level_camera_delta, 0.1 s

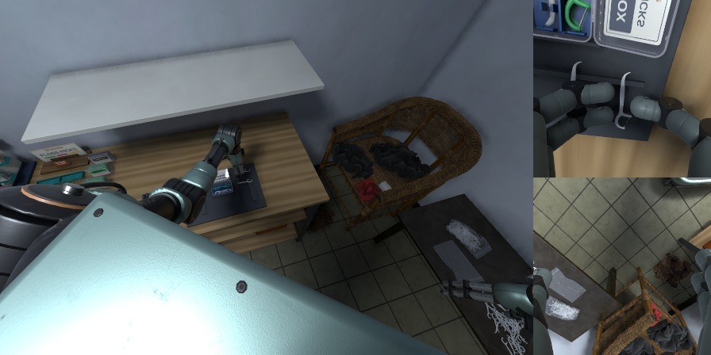R 554 625 7, 0 100 0, -91 0 41, 126, tips 0 -75 146, 12 74 147, -12 74 147. L -133 772 520, 0 100 0, -36 0 93, 13, tips 0 16 130, 12 -14 131, -12 -14 131. Base. Head 24 58. Camera 818, 0 85 53, 100 0 0

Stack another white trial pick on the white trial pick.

R500500500 L500512500500500500499t500500500i500501500m500500500 B500500500
